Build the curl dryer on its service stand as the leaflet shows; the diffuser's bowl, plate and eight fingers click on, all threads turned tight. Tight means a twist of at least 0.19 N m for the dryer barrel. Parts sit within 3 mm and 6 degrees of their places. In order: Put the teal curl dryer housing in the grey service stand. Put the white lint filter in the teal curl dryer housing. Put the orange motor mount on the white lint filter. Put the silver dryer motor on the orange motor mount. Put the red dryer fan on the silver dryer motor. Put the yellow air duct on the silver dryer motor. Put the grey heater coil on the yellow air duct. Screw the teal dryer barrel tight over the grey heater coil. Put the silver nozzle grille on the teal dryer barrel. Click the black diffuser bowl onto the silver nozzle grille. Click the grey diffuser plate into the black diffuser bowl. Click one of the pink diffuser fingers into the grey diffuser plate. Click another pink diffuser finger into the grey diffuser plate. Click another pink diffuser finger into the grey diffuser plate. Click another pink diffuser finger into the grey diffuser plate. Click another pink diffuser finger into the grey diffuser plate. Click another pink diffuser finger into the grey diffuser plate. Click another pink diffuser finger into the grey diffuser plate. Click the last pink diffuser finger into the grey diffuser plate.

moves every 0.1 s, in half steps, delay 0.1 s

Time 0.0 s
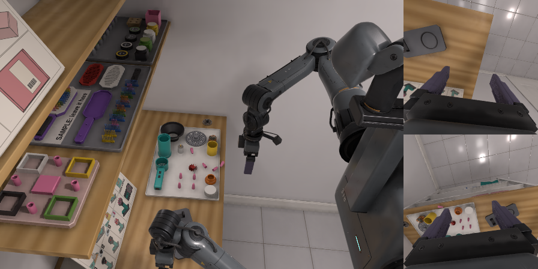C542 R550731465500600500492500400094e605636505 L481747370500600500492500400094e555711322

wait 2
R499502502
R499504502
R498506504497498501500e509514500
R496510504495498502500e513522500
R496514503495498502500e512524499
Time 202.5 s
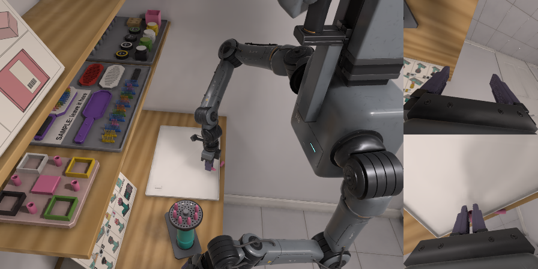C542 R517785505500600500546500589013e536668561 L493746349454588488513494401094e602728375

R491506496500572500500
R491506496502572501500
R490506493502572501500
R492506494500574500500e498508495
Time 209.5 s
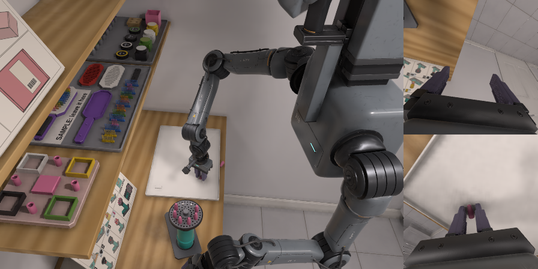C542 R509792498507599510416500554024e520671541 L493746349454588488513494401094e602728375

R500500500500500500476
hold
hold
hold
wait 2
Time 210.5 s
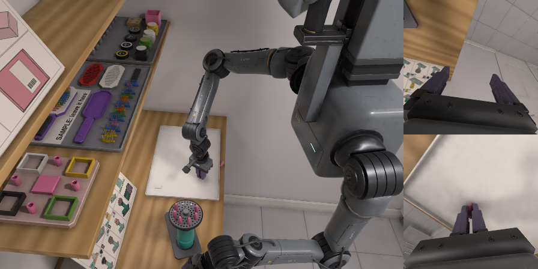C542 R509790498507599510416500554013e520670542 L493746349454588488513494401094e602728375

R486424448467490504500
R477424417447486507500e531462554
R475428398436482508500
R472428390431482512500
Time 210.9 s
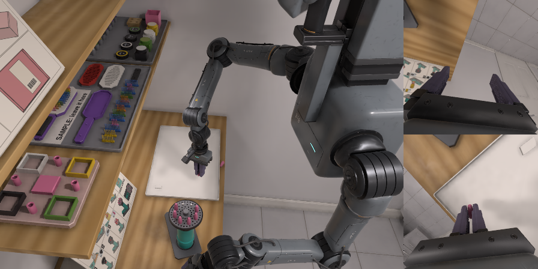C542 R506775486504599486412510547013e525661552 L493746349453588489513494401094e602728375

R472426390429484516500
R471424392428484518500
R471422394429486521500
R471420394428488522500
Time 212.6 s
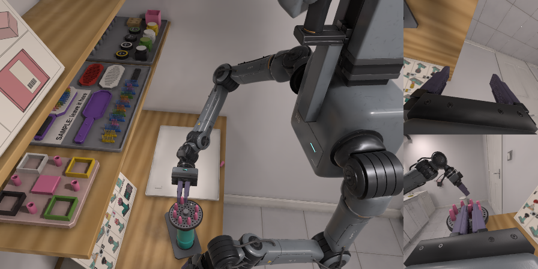C542 R490737424494500400400500506013e531687544 L493746349454588488513494401094e602728375

R504516502
R504518500
R503516499
R500518500
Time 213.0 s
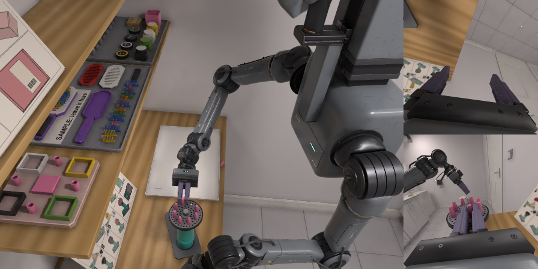C542 R490739425494500400400500506013e532689543 L493746349454588488513494401094e602728375

R501516498
R503520499
R504524500
hold
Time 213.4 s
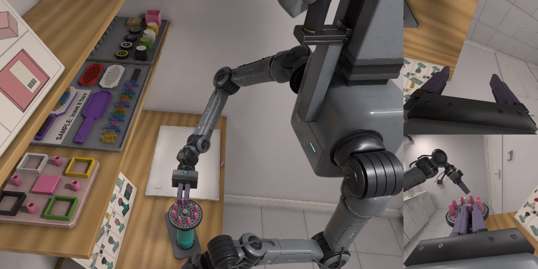C542 R490741425495498400400499505013e532690542 L493746349453588489513494401094e602728375

hold
R504514497
R504508497
R503500499
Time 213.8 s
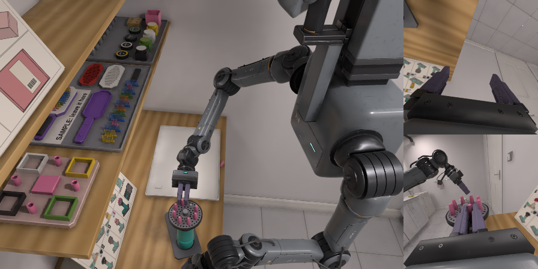C542 R490741425494497400400499506013e532690541 L493746349453588489513494401094e602728375

R501494498
hold
R498494499
hold
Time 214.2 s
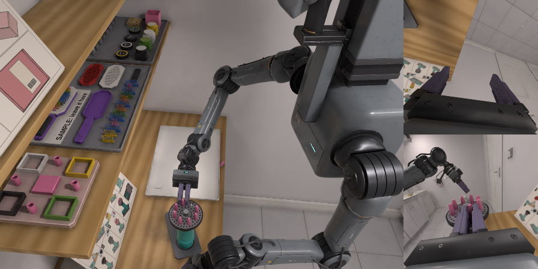C542 R490741424494500400400500506013e532689542 L493746349454588488513494401094e602728375

hold
hold
R500496500
hold
hold
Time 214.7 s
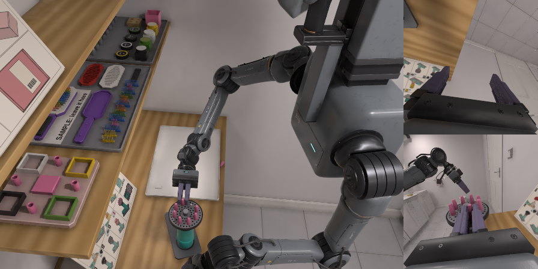C542 R490740424494500400400500506013e532689543 L493746349453588488513494401094e602728375

R500502500498500499510
R500506500
R500506500
hold
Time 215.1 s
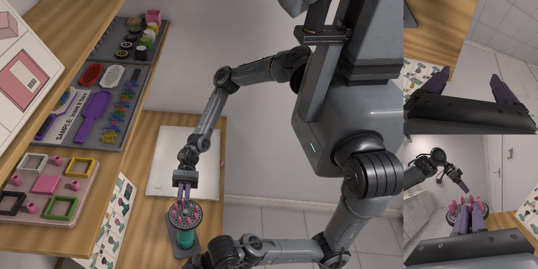C542 R490741425494500400400500506020e532689542 L493746349454588488513494401094e602728375

hold
R501500503
R501496512
R503490526502500496500
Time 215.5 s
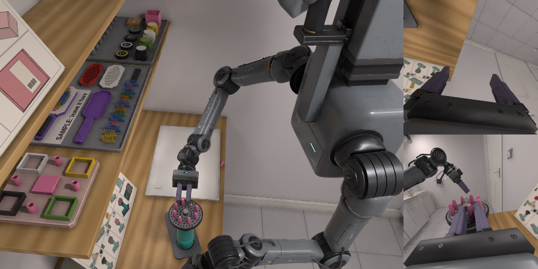C542 R490741425494499400400500506023e532689542 L493746349454588488513494401094e602728375

R511480550504500482500
R518478572506502465500
R528500583511504447500
R538530584515504434500
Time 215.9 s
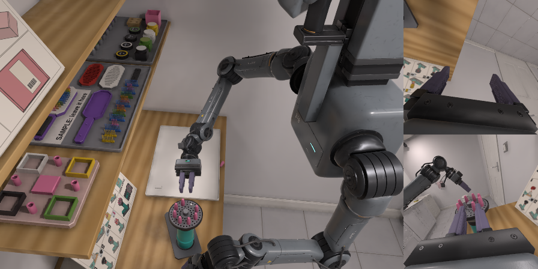C542 R493737437493505400402519508023e536683552 L493746349453588489513494401094e602728375

R546550579517508430500
R550562574522510430500
R551564577528514431500
R548562582534518437500
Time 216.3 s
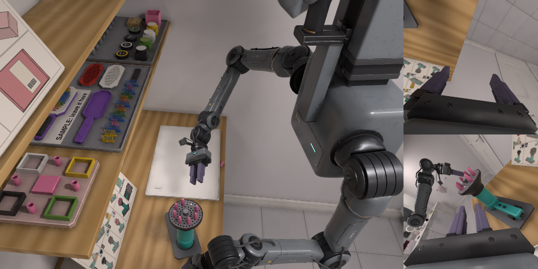C542 R504749455494524403426564520023e545677563 L493746349454588489513494401094e602728375

R551560590540522442500
R551556595545524446500
R551556599548526453500
R550556601554528460500
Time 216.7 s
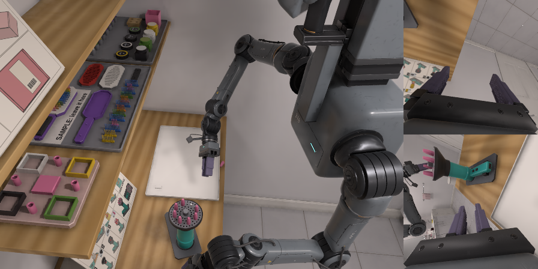C542 R515762475494555417465577553023e554668572 L493746349453588489513494401094e602728375

R549556603559528467500
R548552605564528474500
R546550604569526479500e500484504
R546550601571522484500
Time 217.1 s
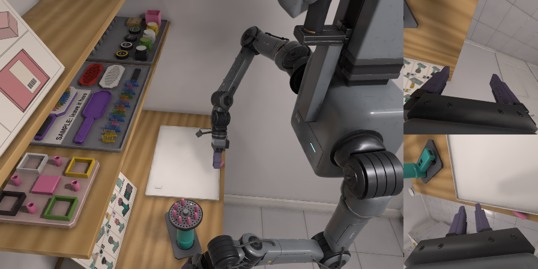C542 R526774499496587452497548588023e560661576 L493746349454588489513494401094e602728375

R538552590565516490500
R532552574555512494500
R521542548538508496500
R510530525521504499500
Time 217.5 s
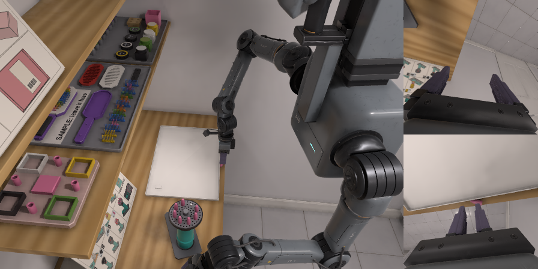C542 R534785517500600494511506599023e556664574 L493746349454588488513494401094e602728375

R503516508
R502506501
R500502500
hold
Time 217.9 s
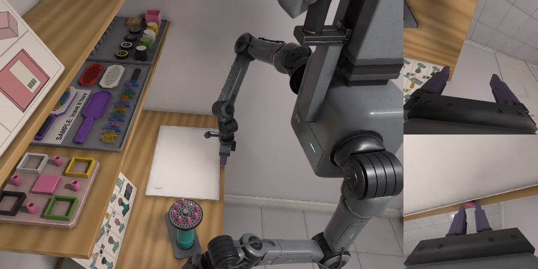C542 R535788519500600500512500599023e554667572 L493746349454588488513494401094e602728375

hold
R500500500500500500518
hold
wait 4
R500502500
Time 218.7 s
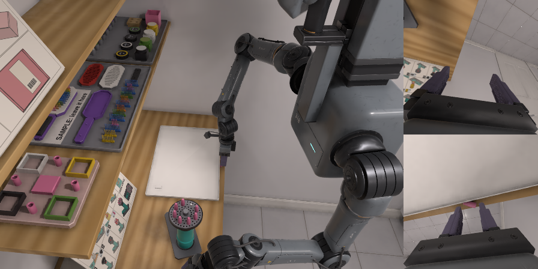C542 R535788519500600500512500599041e554667572 L493746349454588488513494401094e602728375

R501512498
R504522497501502498500
R504526497
R501524498
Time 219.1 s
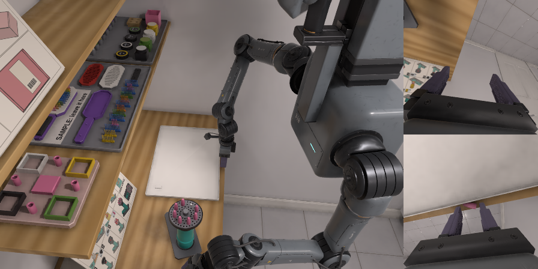C542 R535790519500600500513500599041e553668571 L493746349454588488513494401094e602728375

R500516500
hold
hold
hold
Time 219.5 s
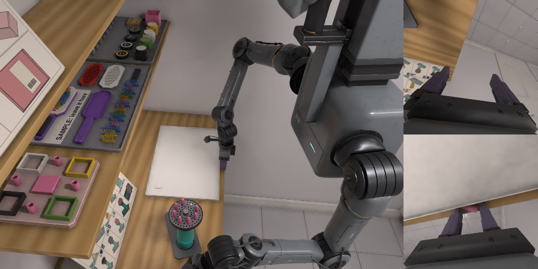C542 R535794519500600500513500599041e552671570 L493746349454588488513494401094e602728375

R500500500500500500496
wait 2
R500500500500500500496
hold
R500500500500500500496
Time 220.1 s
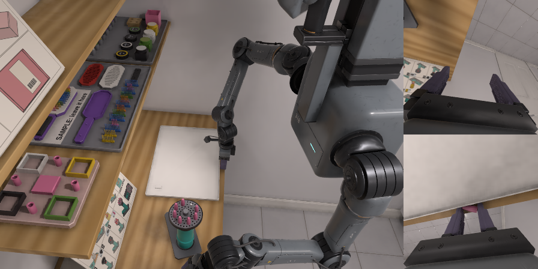C542 R535794519500600500513500599033e552671570 L493746349453588488513494401094e602728375

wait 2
R500494500
R500488500
R500480500
R500474500
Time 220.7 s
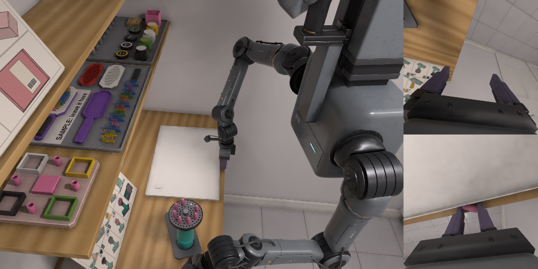C542 R535793519500600500513500599032e552670571 L493746349453588488513494401094e602728375

R493472496500504500500
R479478489500510500500
R459486475500518500500
R440494463500528500500e454514470
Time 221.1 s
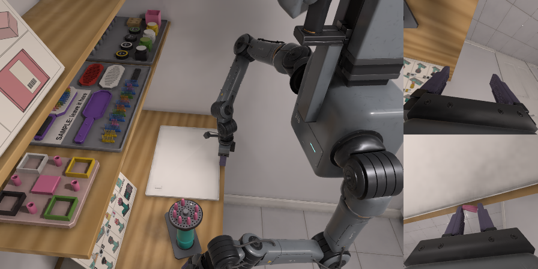C542 R533787518500600500516500599032e552668572 L493746349454588489513494401094e602728375

R429502458500534500500
R426508456501536498500
R437512461501532498500
R454512472502524501500
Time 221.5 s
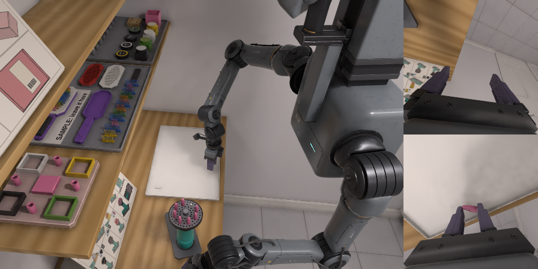C542 R519787509501600500540500592032e542672564 L493746349453588488513494401094e602728375

R474508485502514501500
R489504495
hold
hold
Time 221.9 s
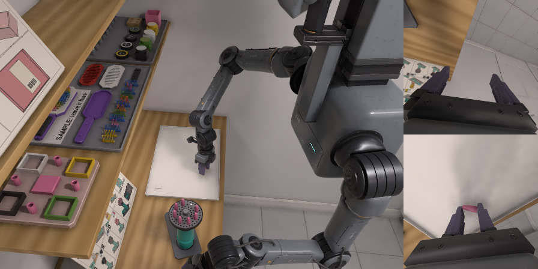C542 R512789505501600501551499586032e537675559 L493746349454588488513494401094e602728375

hold
R501500498
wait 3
R500506500497500501500
R500514500
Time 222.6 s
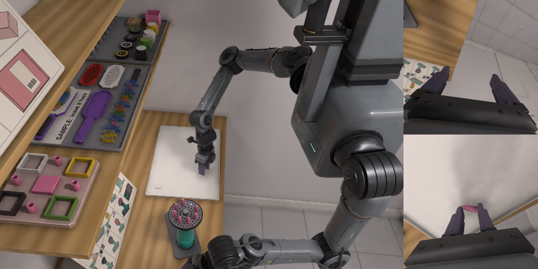C542 R512789505501600501550499586032e537675559 L493746349453588488513494401094e602728375

R502518501
R500516500
R500510500
hold
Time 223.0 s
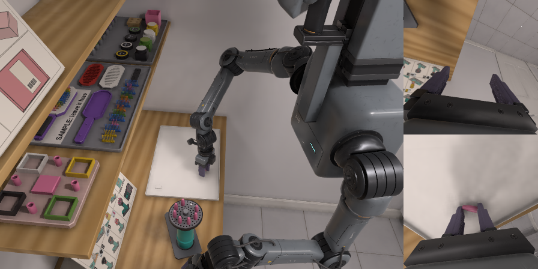C542 R512792505500600500550500586032e538677558 L493746349454588488513494401094e602728375

hold
hold
R500500500500500500510
R500500500500500500509
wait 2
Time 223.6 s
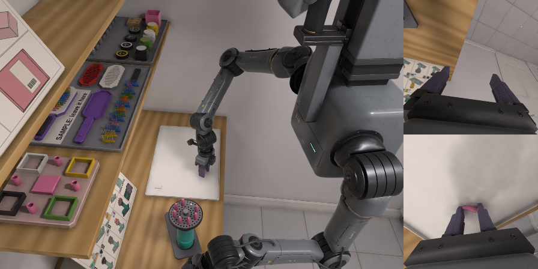C542 R512793505500600500550500586032e538677558 L493746349454588488513494401094e602728375

hold
hold
R500494500
R500484500
R497472501500492500500
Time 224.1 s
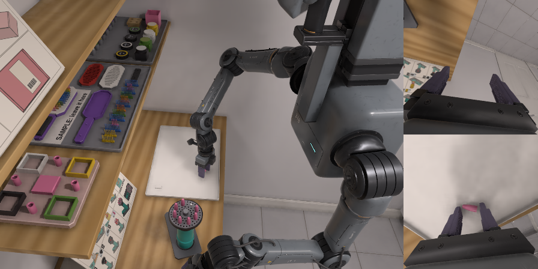C542 R512792505500600500550500586041e538677558 L493746349454588488513494401094e602728375

R497460501501476498500
R497462501504456497500
R497476501504442496500
R498488499504434493500
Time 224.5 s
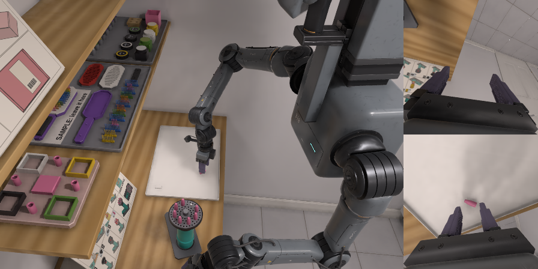C542 R511784505501600501528498596041e537673560 L493746349453588489513494401094e602728375

R497492501502432492500e475488483
R496496503502432492500
R496500500500434491500
R497508501500436491500
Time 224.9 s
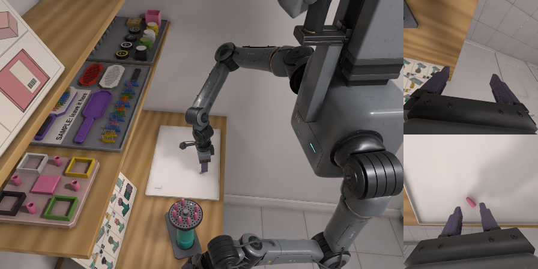C542 R511783505506600505476497597041e533671557 L493746349453588488513494401094e602728375

R496512500500440491500
R496514500501452494500
R497512501500470496500
R499508502499484497500
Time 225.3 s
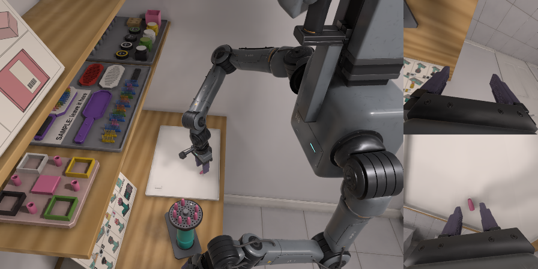C542 R510786505509599508440499580041e529671553 L493746349453588488513494401094e602728375

hold
hold
hold
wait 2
R500512500500502500482
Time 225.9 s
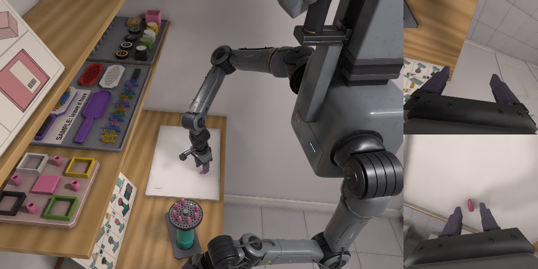C542 R510786506509599508436500577041e528671552 L493746349454588488513494401094e602728375

R500524500
R500528500
R500524500
R500514500
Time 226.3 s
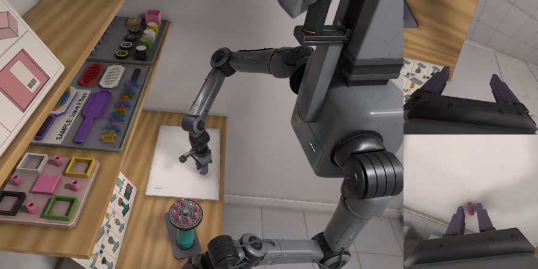C542 R510790506510599508437500577023e528674550 L493746349454588488513494401094e602728375

hold
hold
hold
R500500500500500500477
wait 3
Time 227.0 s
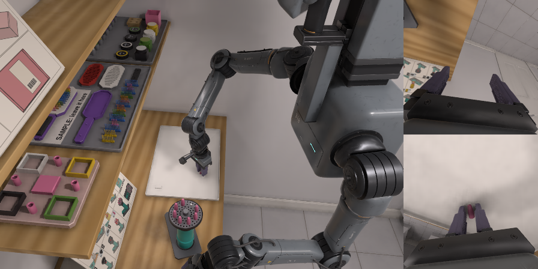C542 R510792506510599508437500577023e528675550 L493746349454588488513494401094e602728375

hold
hold
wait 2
R500494500
R501482498
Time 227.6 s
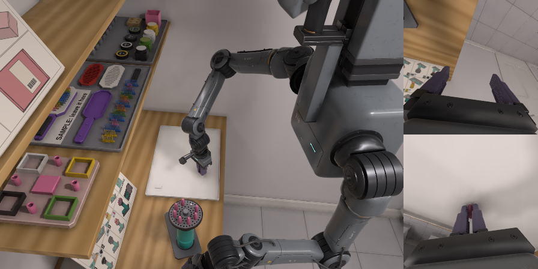C542 R510792506510599508437500577013e528675550 L493746349453588488513494401094e602728375

R497464487491498504500
R493446465479496510500
R490432444467492517500
R486424421454488524500
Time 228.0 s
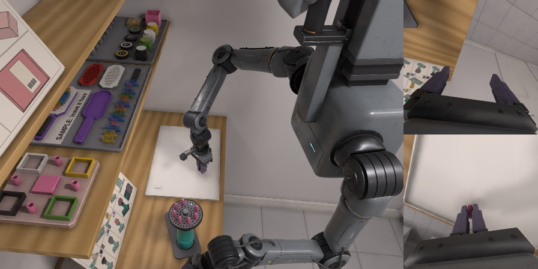C542 R509785502506600501436503576013e531671555 L493746349453588489513494401094e602728375

R484420411449486530500e555466556
R484418407448486532500
R484416407447486534500
R485414410446488536500
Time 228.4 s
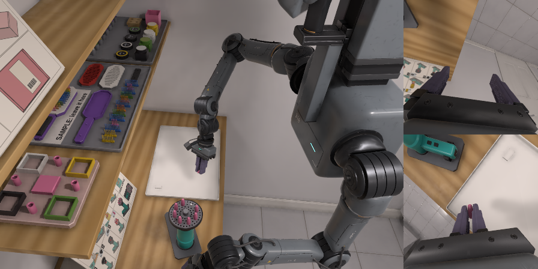C542 R506767483487593466426514566013e541664566 L493746349453588489513494401094e602728375

R484412411448490537500
R484412411449490539500
R484416407451490540500
R485424401450492542500
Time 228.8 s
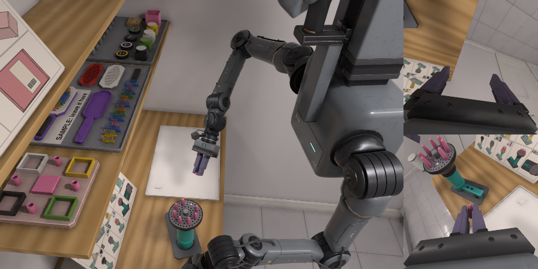C542 R503748463469567433417515553013e550664571 L493746349453588489513494401094e602728375

R485440396450494542500e474562462
R485464392453496541500e462584441
R486486394457498537500e464598424
R489508405465500529500e472598417
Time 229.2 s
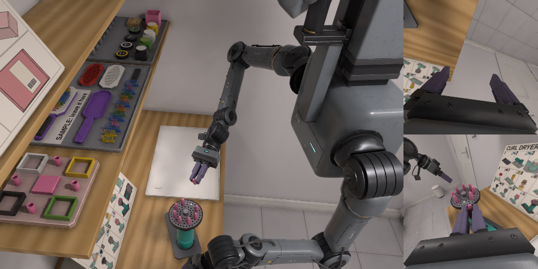C542 R499735441459527413411506545013e545676564 L493746349454588488513494401094e602728375

R493516429476502521500
R496514453485502513500
R498510477492500507500
hold
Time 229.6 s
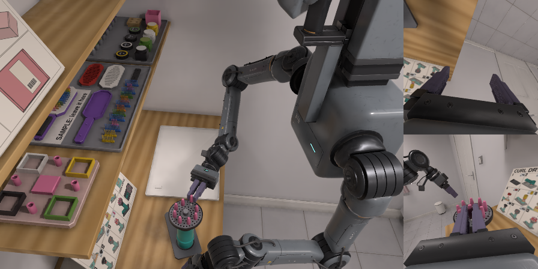C542 R498737425456502410410500544013e541693549 L493746349454588488513494401094e602728375

hold
R501502498
hold
hold
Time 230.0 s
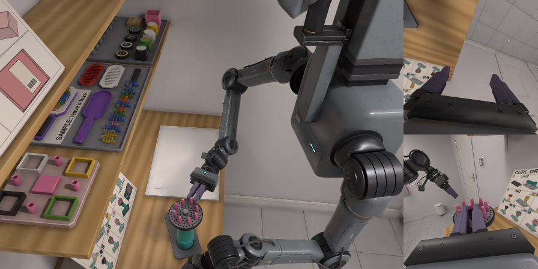C542 R497737424456501410410499544013e541694548 L493746349453588488513494401094e602728375

hold
R500508500
R502514501
R502516501
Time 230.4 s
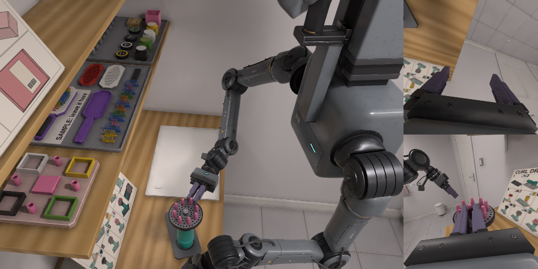C542 R497738424456501410410499544013e541694547 L493746349453588488513494401094e602728375

R499516502
R500516500
R501514498
R500518500
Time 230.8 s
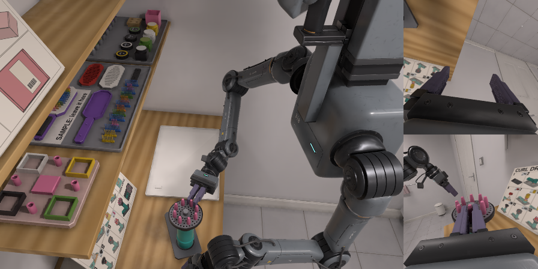C542 R498740424456500410410499544013e542696546 L493746349453588488513494401094e602728375

R501522498
hold
hold
R501514498
